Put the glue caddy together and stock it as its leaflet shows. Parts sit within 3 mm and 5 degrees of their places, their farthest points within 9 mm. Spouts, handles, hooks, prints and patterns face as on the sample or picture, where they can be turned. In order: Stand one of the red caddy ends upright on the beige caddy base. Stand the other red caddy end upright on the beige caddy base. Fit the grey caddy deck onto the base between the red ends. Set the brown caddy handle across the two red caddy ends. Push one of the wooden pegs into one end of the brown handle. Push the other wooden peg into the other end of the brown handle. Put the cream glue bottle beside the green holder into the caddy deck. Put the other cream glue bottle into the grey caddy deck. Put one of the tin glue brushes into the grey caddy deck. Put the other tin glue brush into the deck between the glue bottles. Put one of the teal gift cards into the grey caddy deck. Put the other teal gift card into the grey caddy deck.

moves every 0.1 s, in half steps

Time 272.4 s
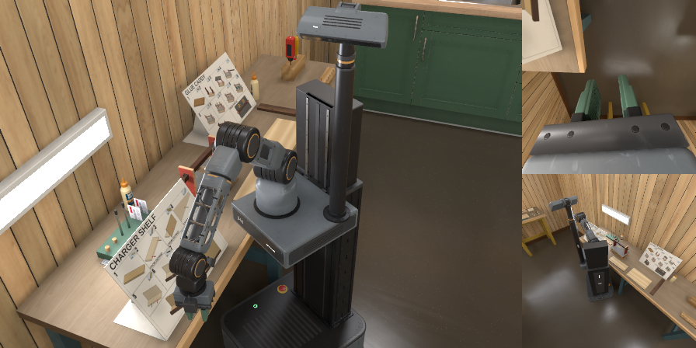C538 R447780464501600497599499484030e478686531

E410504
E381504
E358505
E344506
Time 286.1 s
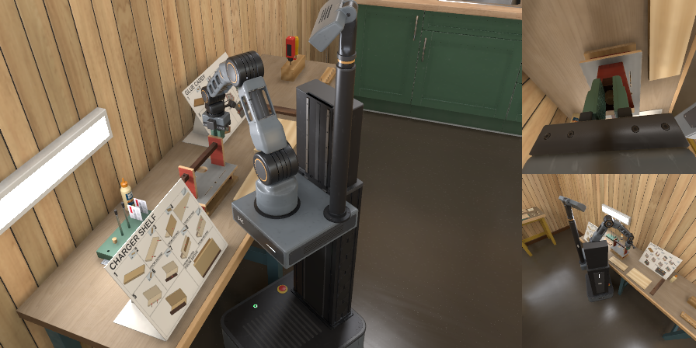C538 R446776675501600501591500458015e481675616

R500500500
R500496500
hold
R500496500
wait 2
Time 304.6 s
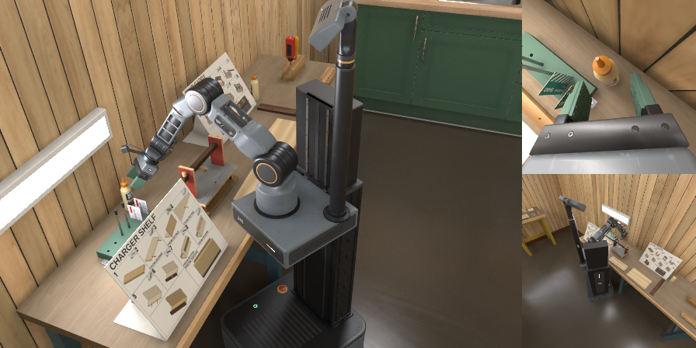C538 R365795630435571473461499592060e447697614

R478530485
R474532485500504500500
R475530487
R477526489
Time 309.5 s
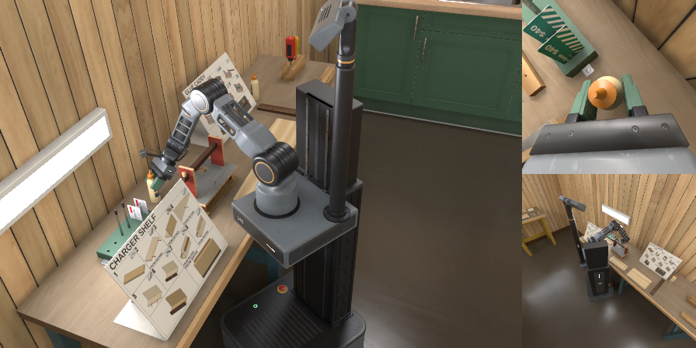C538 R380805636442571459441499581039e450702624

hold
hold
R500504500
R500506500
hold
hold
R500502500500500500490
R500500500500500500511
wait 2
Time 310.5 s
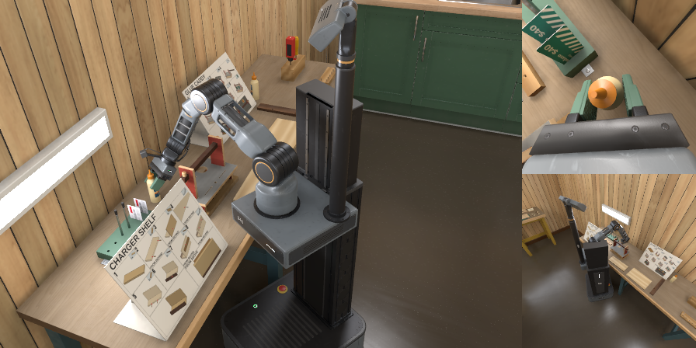C538 R380805636442570459441499581039e450703624

hold
hold
hold
R502496500
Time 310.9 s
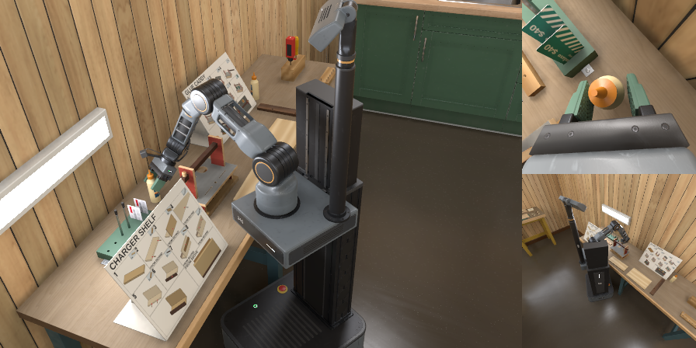C538 R380805636442570459441499581050e450703624

R510486508
R522472515
R532462521
R532458523
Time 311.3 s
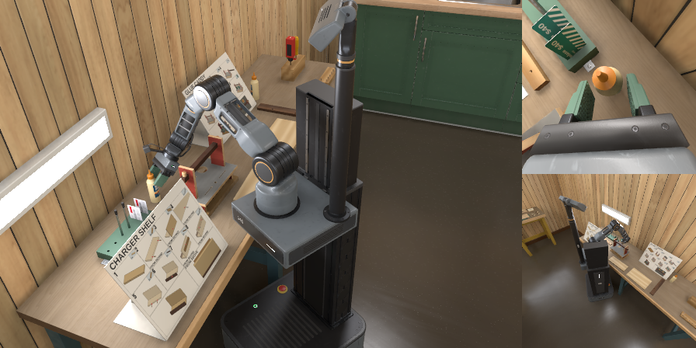C538 R383801638442570459441499581050e454698624

R527466520
R522476514
R512486508
hold
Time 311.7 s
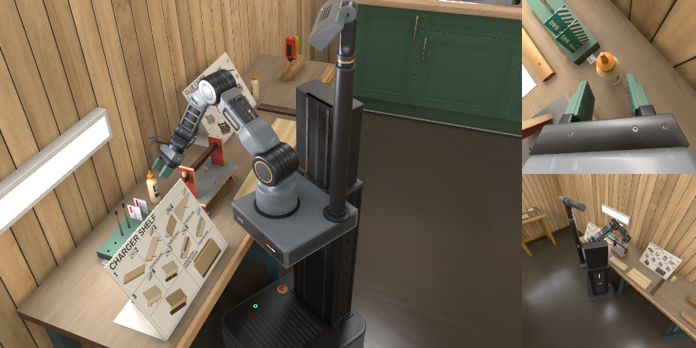C538 R389794642442570459441499581050e458694624

hold
hold
R503490503504496499494
R506478507510490500500
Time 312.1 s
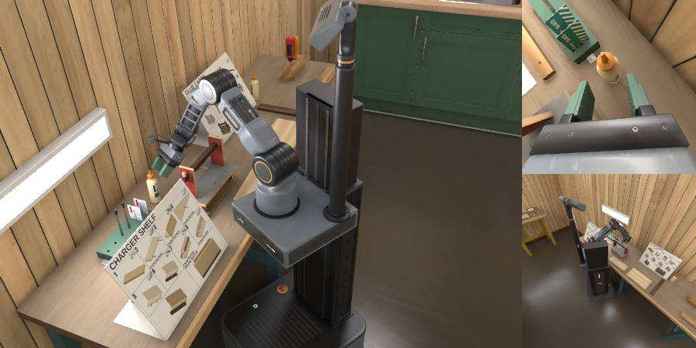C538 R389792643443572459440497580050e458694624

R504466509518482498500
R502464508522476497500
R495466503526474496500
R491470498526474496500
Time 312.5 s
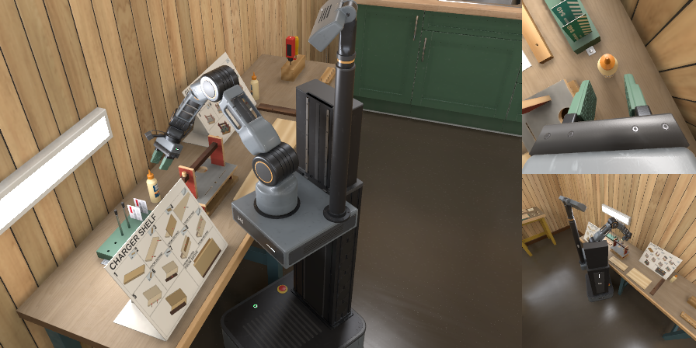C538 R389785644451579463427486567044e460689621

R488476494525472494500
R488480492525472494500
R488482491525472492500
R489484488525472492500
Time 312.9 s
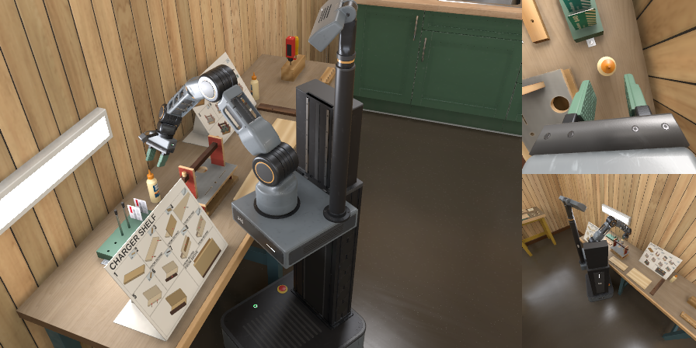C538 R386781642462588470414480547044e459687616

R489486488525472492500
R489488488522472491500
R489488486522472489500
R489490488524472488500
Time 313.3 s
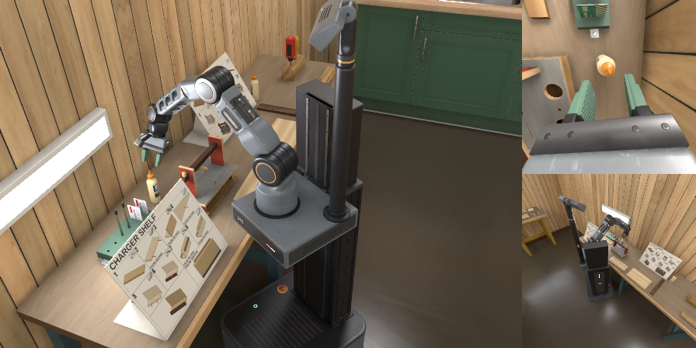C538 R384778640474594479405480525044e457685611

R491494488524472488500
R491496488522472487500
R491502490521472485500
R492508494521474483500
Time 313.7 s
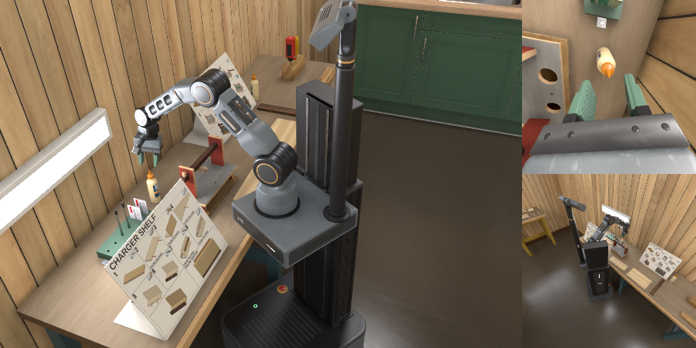C538 R382778638485598489401486505044e454686607

R495514495519478483500
R498518498515482486500
R500520500510488490500
R500516500506492490500
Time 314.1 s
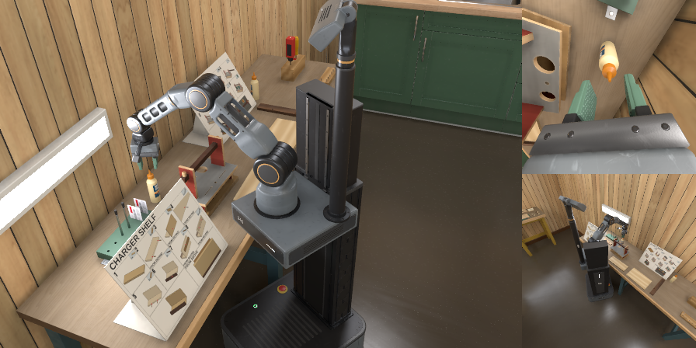C538 R382782637497600500401497490044e450689606

R500508500
R500502500502498498500
hold
hold
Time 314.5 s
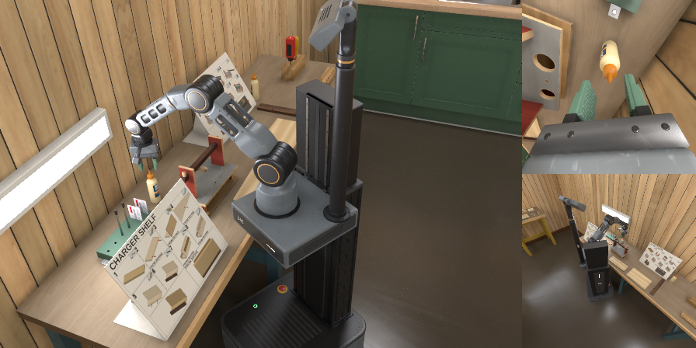C538 R381782637499600501401499489044e449690606

R500518500500498500500
R498536502
R498548502500496500500
R498548502
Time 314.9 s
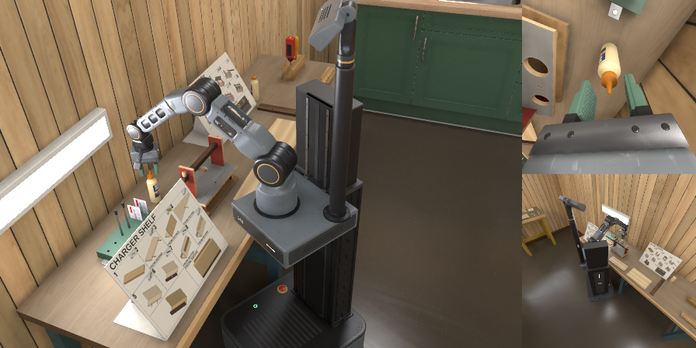C538 R381790637499600501401499486044e447693607

R500538500
R500526500
R498512500
hold
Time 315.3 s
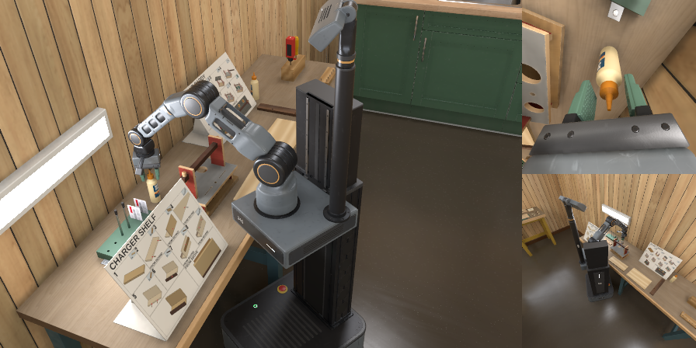C538 R381795637499600501401499486044e445696608

R500500500
R502500500500500500495
hold
R500500500
hold
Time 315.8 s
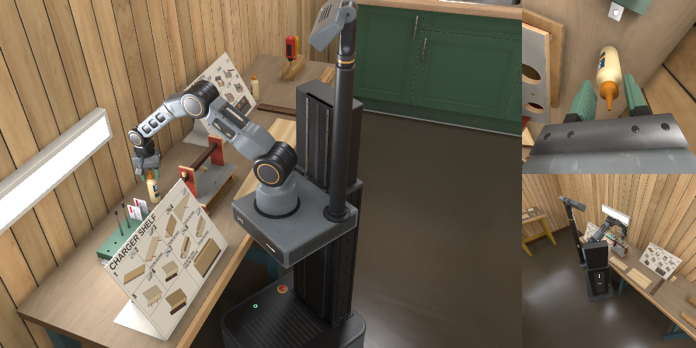C538 R381795637499600501401499486039e445696608

hold
R500500500500500500495
hold
R500500500500500500495
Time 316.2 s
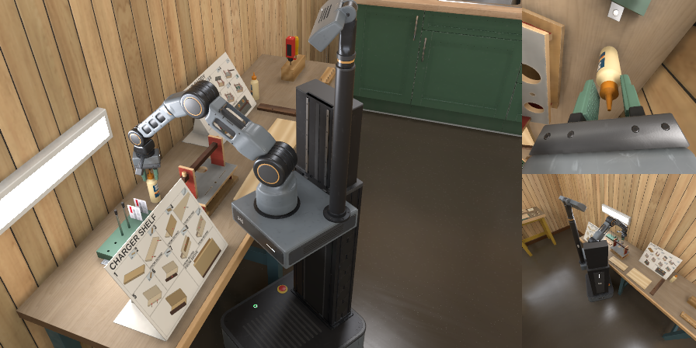C538 R381795637499600501401499486034e445696608

hold
R500500500500500500495
hold
R500500500500500500495
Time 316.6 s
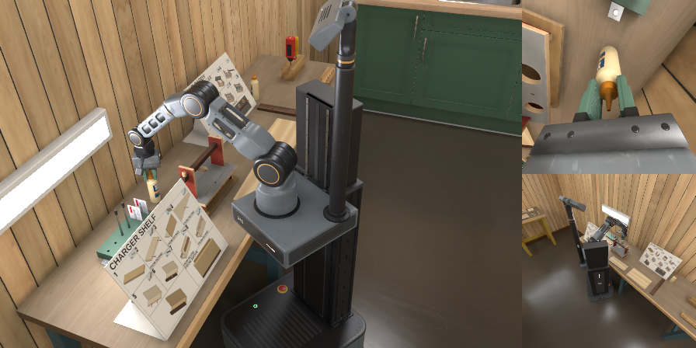C538 R381795637499600501401499486025e445696608

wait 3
R500500498500500500505
hold
hold
R500500500
R500496500
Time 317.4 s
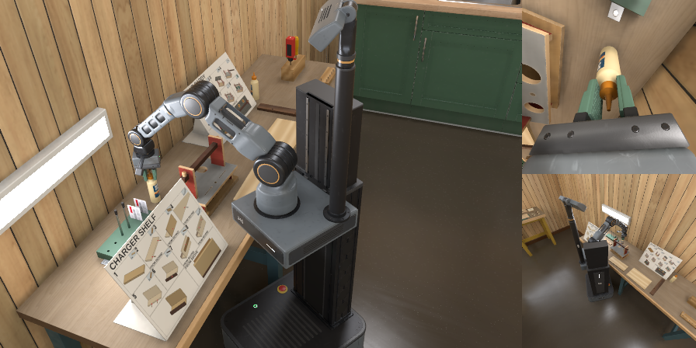C538 R381795637499600501401499486024e445696608

R500480500
R500458500
R502442502500502502500
R507436503501506504500
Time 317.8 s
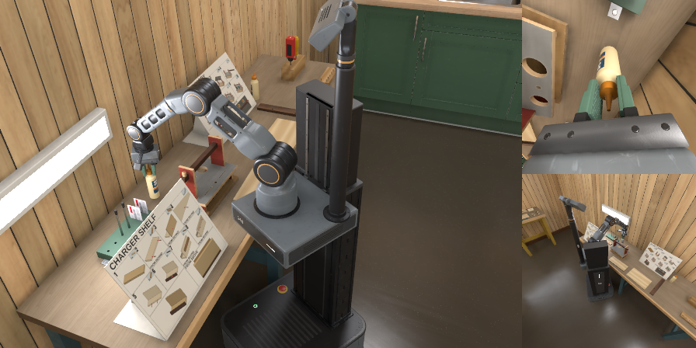C538 R381788637498600501401499487024e447692607

R530434514501516504500
R555438526500524500500
R574444538500528498500
R583454547499530496500
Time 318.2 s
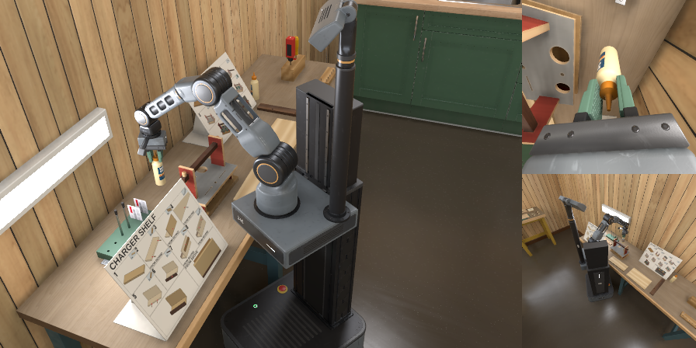C538 R391775642497600501400497502024e457683606

R588460552500530498500
R592466553500530500500
R594476550500530500500
R592486544500530500500
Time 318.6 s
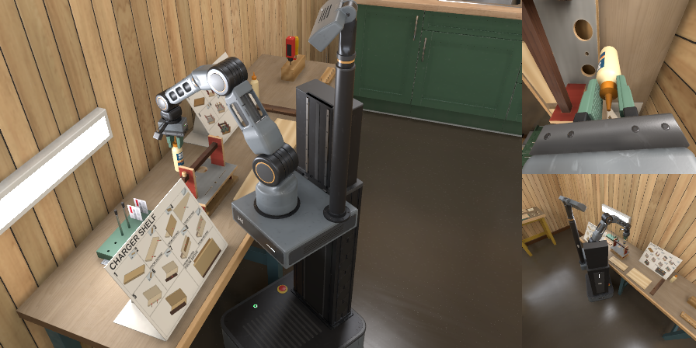C538 R410768653498600501403498524024e469676607

R582498537500528500500
R572510527500524500500
R548520514500518498500
R528524504500512498500
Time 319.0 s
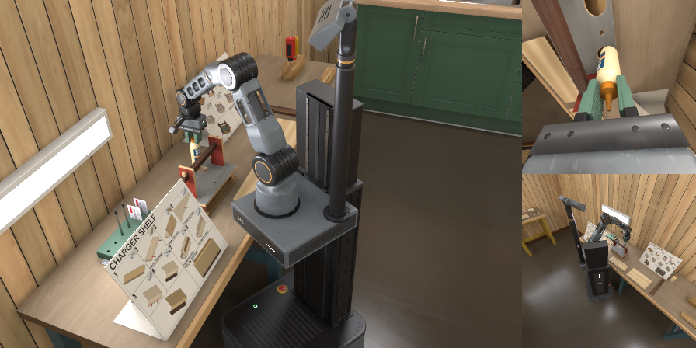C538 R425769659498600501409498540024e476673608

R510516500500506498500
hold
R500500498
hold
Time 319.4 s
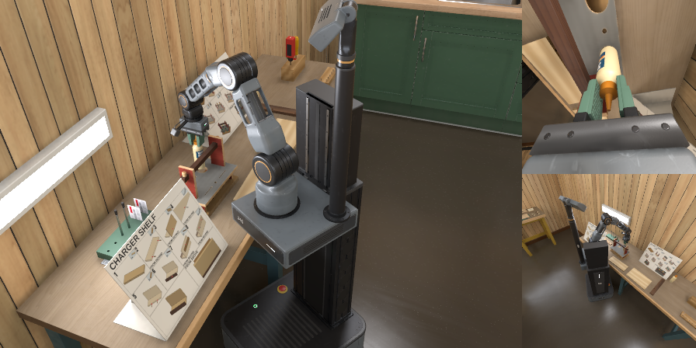C538 R427772659499600501410498543024e476673608

R500502500
R503510503
R506522507500500498500
R505524505
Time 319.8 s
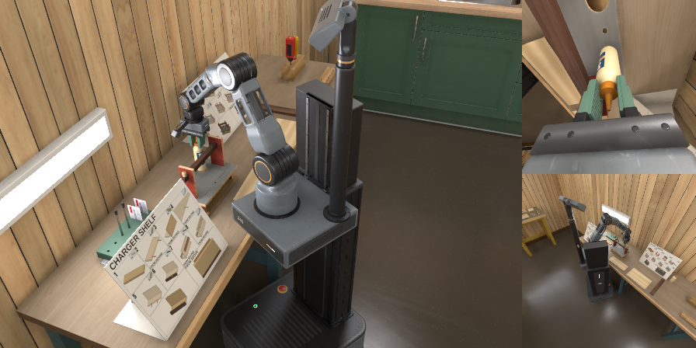C538 R427774660499600501410499543024e475674610

R500520502
R500516500
R500514500
hold
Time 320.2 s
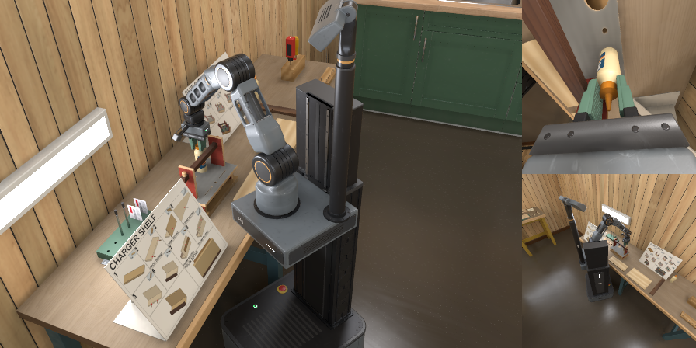C538 R427778660500600501410499543024e474675611

hold
hold
R500514500
R500528500
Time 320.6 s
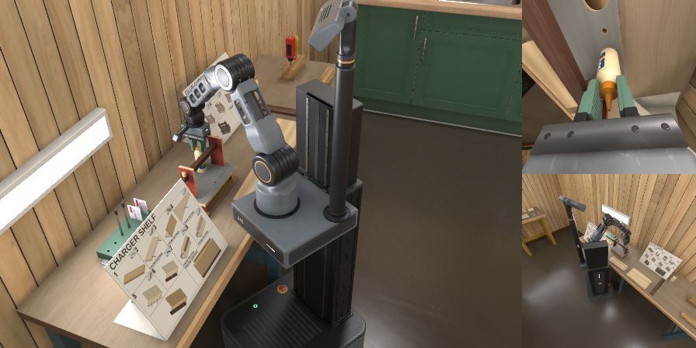C538 R427779660500600501410499543024e473676612

R502538500498500502500
R500536500497500503500
R502534500
R500528498
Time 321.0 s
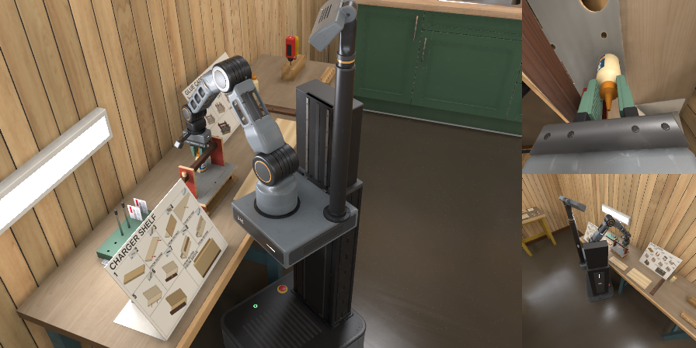C538 R427787661499600500410499543024e470679615

R500520498
R500514498
hold
hold
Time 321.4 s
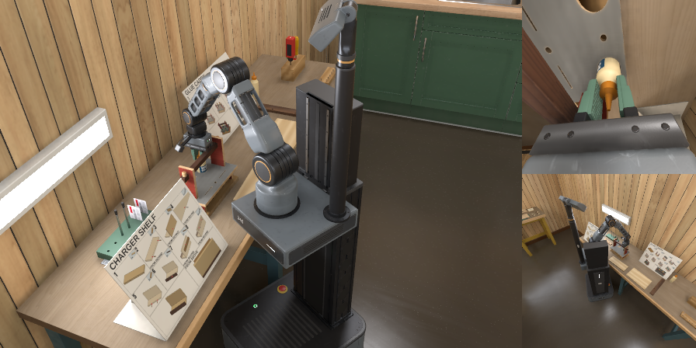C538 R427790660499600500410499543024e469680617

R500502500498500500510
hold
hold
R500502498500500500500
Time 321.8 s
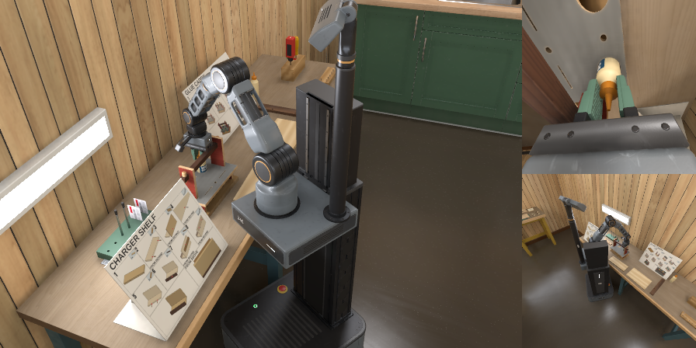C538 R427791660498600499410499543027e469680617

hold
hold
R500496500
R500484500
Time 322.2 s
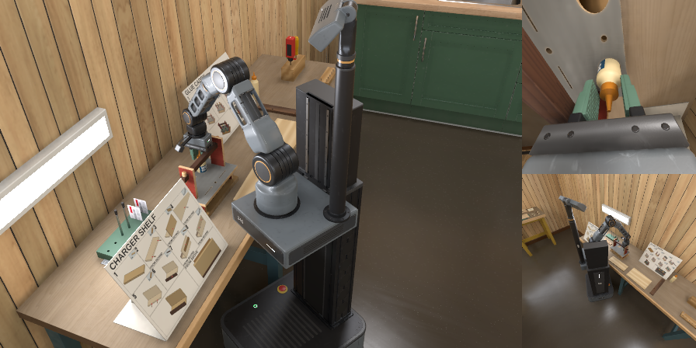C538 R427790660499600499410499543034e469680617

R500468502
R500456502
R500452502
R500460500
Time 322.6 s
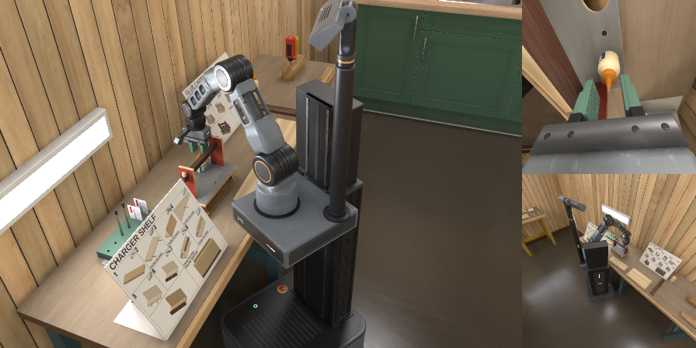C538 R427781661498600499410499543034e472677613

R500470500
R500484500
hold
R500500500
hold
R498498500500498500510
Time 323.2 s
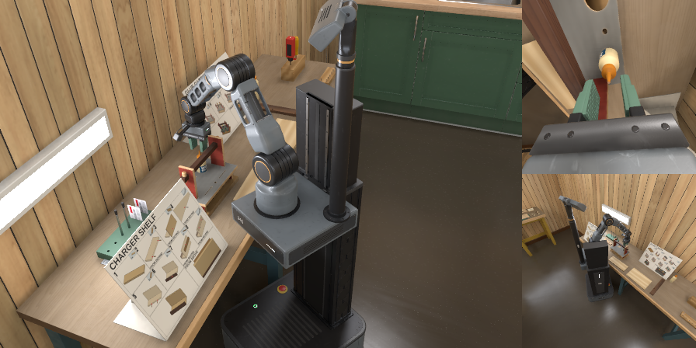C538 R427778661498600499410499543034e474676612

R491488498500492500500
R481476498500484500500
R472470502498476502500
R467472508498468502500
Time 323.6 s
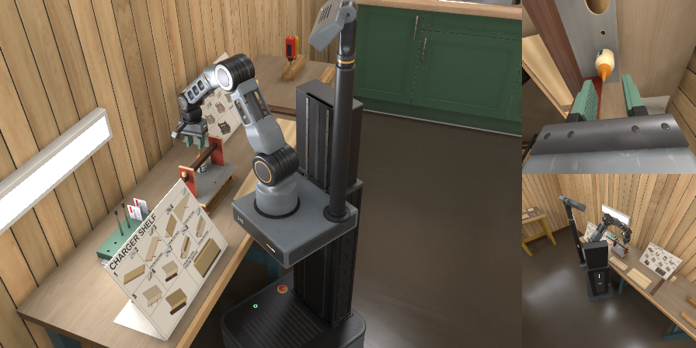C538 R424774661498600499406499533043e473675611

R469480517498464502500
R475488524500462502500
R483496535500462502500
R490502539500462502500
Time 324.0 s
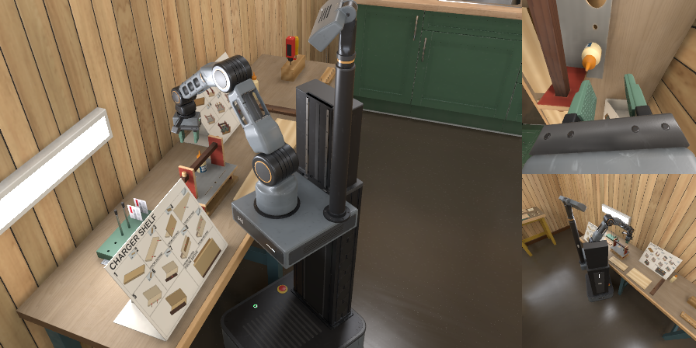C538 R419771665497600498400498506044e471678614

R497506542502462502500
R502508543502462502500
R506510544502462502500
R510512545500462502500
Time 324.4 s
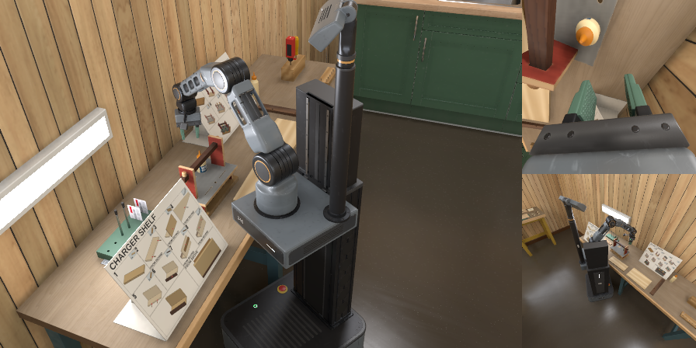C538 R419773674497600499402497478044e469682619

R514514544502462502500
R518514543502462500500
R518514543502462500500
R520514543502462500500
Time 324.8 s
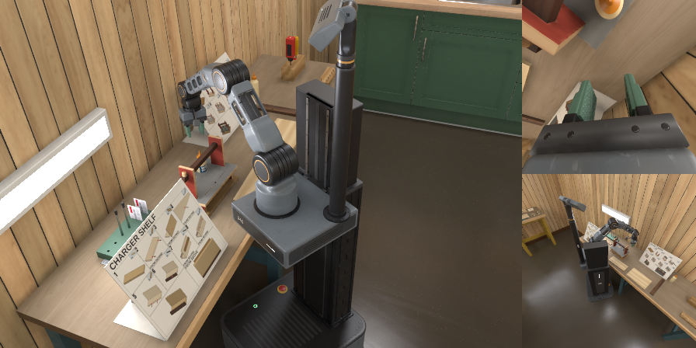C538 R422776684498600499412497452044e469686625

R520514543502462500500
R520514543502462500500
R517512539502466502500
R515510531502472502500
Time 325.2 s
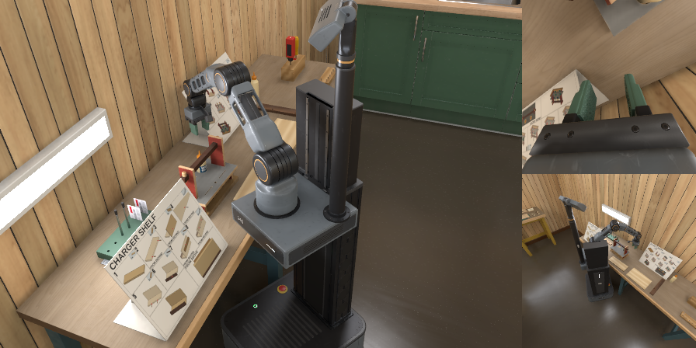C538 R426779693498600500428498430044e470690630

R513508522502480500500
R508506517502486500500
R504504507500492500500
hold
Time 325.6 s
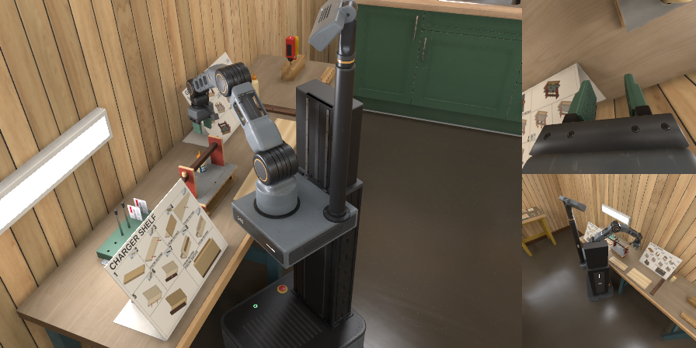C538 R428780696498600500437499423044e470692632

hold
hold
B497500503
B490500510
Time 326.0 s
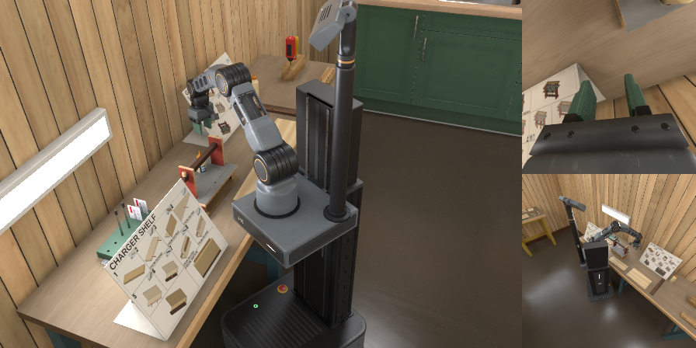C538 R428780696498600500437499422044e470692632

B478500521
B466499533
B456498544
R500500500 B447497552
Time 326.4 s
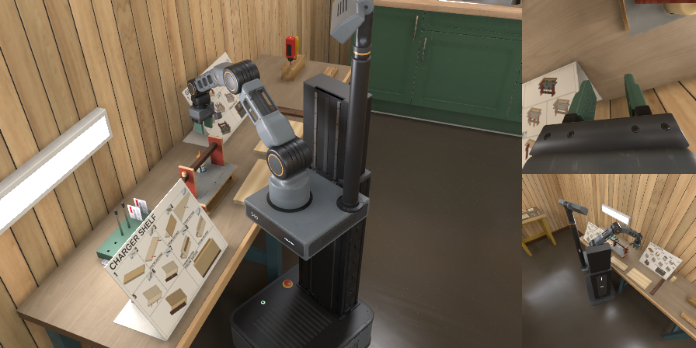C538 R429780696498600500446499416044e477692636

B440497557
B435496561
B433496564
R498500500 B432496565
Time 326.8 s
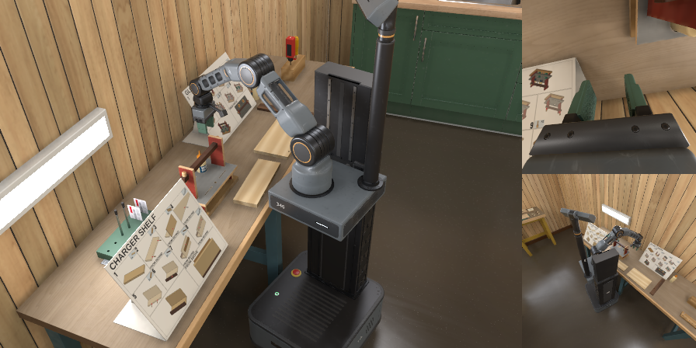C538 R432780697498600500462499408044e489692646

R498500500 B433496563
B437496560
B443497554
B451498545
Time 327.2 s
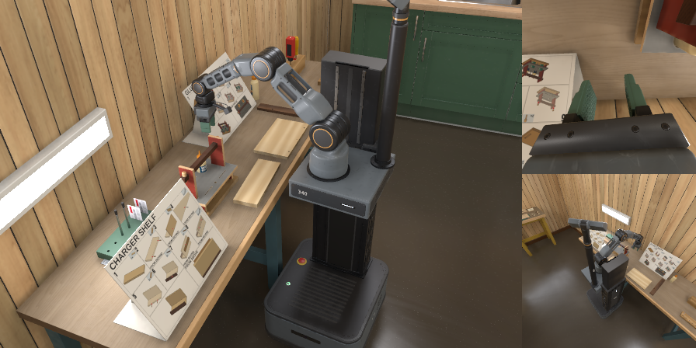C538 R434780698498600499478499402044e499692658

R500500500 B460498537
B471499528
B482499516
R500500500 B492499505
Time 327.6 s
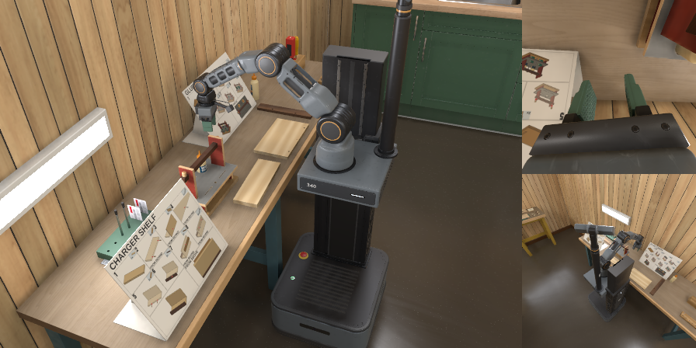C538 R435780699498600499485499401044e503692665

B494499501
B488499501
B477499501
B468499499
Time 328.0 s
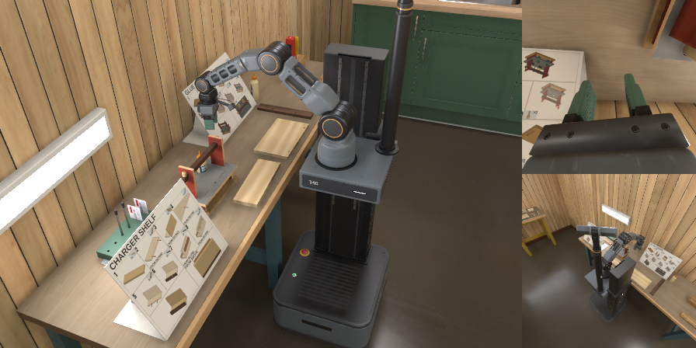C538 R437780705498600499486499401044e505692670

B460500497
B452500496
B446500497
B440500498
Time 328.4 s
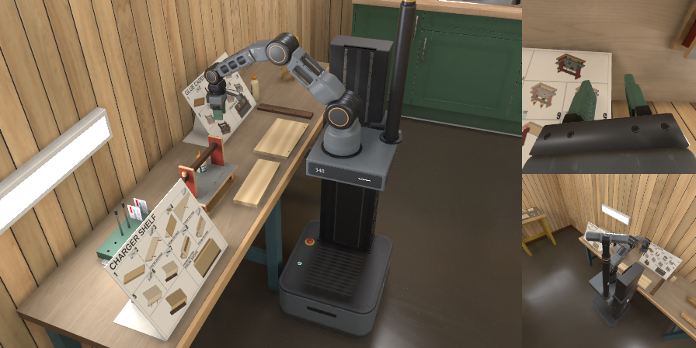C538 R445780724498600499486499401044e513692688

B436500498
B432500498
B429500498
B427500499
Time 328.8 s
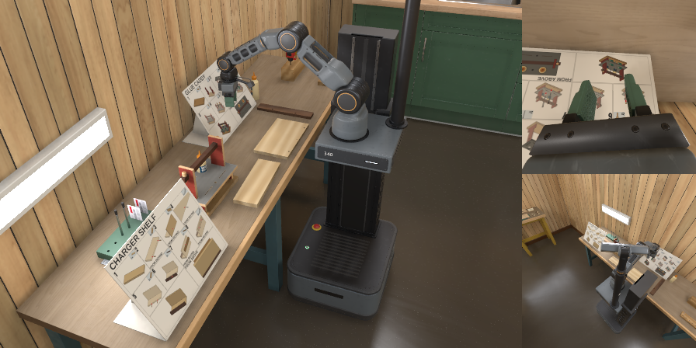C538 R456780751498600499486499401044e523692714

B427500499
B428500499
B430501499
B433501499
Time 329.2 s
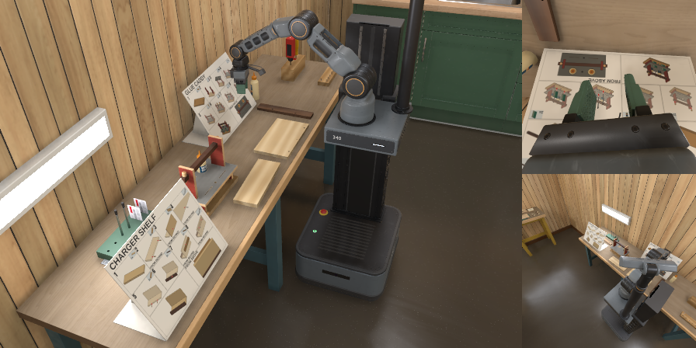C538 R466780776498600499486499401044e535692742

B438501500
B444500501
B450500501
B456500501
